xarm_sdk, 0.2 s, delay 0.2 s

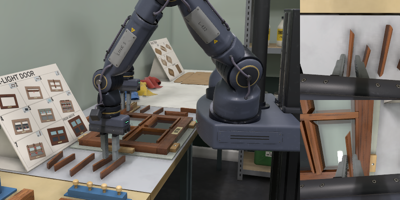R 466 -185 74, 1 5 -100, 99 -16 0, 11. L 431 291 52, 0 0 -100, 96 -30 0, 22. Base. Camera 201 1331 460, 11 -97 -22, -99 -11 -1
right.set_servo_cartesian([466.1, -185.0, 73.9, -180.0, -2.8, 80.6])
right.set_gripper_position(84)
left.set_servo_cartesian([431.5, 290.6, 51.9, -179.9, -0.1, 72.8])
left.set_gripper_position(168)
base.move(0.0, 0.0, 0.0)

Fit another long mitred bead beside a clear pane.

right.set_servo_cartesian([480.1, -160.3, 60.2, -180.0, -3.1, 77.9])
right.set_gripper_position(0)
left.set_servo_cartesian([431.4, 290.5, 51.9, -179.9, -0.2, 72.7])
